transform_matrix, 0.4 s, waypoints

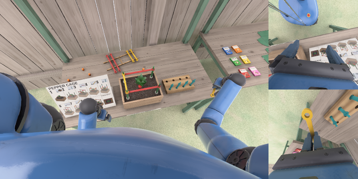R 583 -482 912, 34 -13 -93, 36 93 0, 11. L 212 237 935, 0 0 -100, 0 100 0, 94. Base. Camera 92 11 1653, 43 9 -90, 19 -98 0
right matrix: -0.870 0.359 0.337 0.583 0.335 0.933 -0.129 -0.482 -0.361 0.001 -0.933 0.912; gripper: 0.011
left matrix: -1.000 0.000 -0.001 0.212 0.000 1.000 0.001 0.237 0.001 0.001 -1.000 0.935; gripper: 0.094
base: 0.000 0.000 0.000

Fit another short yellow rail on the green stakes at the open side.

right matrix: -0.928 0.094 0.360 0.582 0.087 0.996 -0.036 -0.331 -0.362 -0.002 -0.932 0.955; gripper: 0.000
left matrix: -1.000 0.000 0.000 0.212 0.000 1.000 0.000 0.238 0.000 0.000 -1.000 0.935
